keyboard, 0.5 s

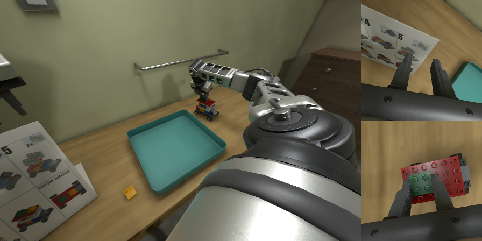R 138 377 664, 31 89 33, 73 0 -69, 30. L -377 165 216, -34 92 21, 53 0 85, 30. Base. Head -50 40. Camera 1243, 0 65 76, 100 0 0

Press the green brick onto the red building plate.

R> z16
